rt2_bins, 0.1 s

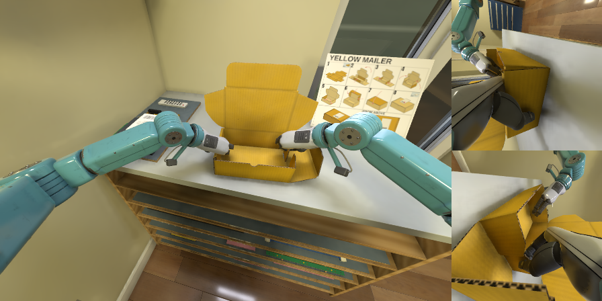R 630 -75 932, 60 -1 -80, 1 100 0, 0, tips 14 41 123, 18 52 125, 5 54 124. L 595 150 910, 68 8 -73, -5 100 6, 4, tips 12 -37 123, 20 -56 124, 4 -56 123. Base. Head 14 43. Camera 168 20 1315, 71 18 -68, 25 -97 0

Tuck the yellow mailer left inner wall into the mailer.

0 129 127 131 128 128 127 255 128 128 128 128 128 128 128 128 128 127 128 133 128 128 129 254 126 133 130 128 126 129 127 127 129 128 128 128 128 128
